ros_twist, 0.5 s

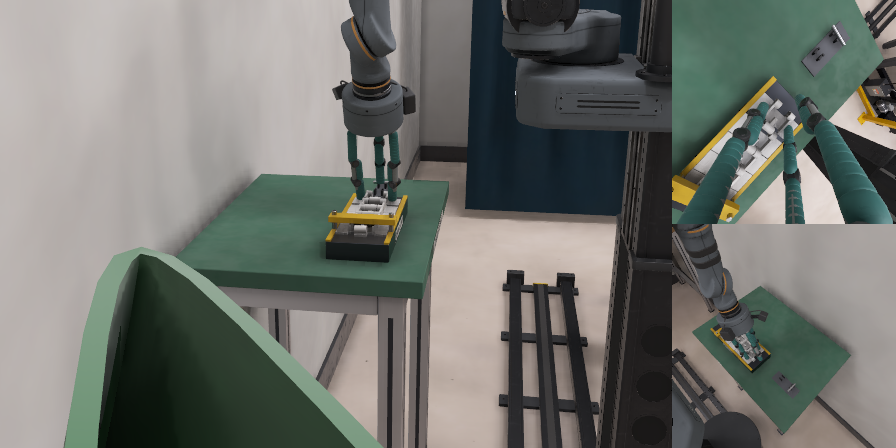R 390 58 57, 0 -36 -93, -1 -93 36, 49. Camera 174 1561 490, 18 -93 -31, -98 -19 -1

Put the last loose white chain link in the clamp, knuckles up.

twist: {linear: {x: -0.001, y: 0.014, z: 0.000}, angular: {x: 0.00, y: 0.00, z: 0.00}}
gripper: {position: 0.046}
